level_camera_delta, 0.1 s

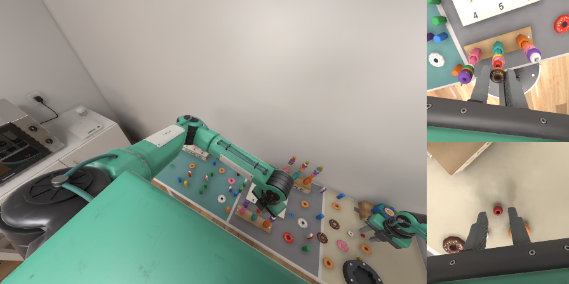R 691 758 115, 0 100 0, 54 0 -84, 30. L 196 617 190, 0 100 0, 55 0 -84, 22. Base. Camera 790, 0 75 67, 100 0 0

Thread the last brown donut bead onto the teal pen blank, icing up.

R500500500 L499502500500500500491 B500500500
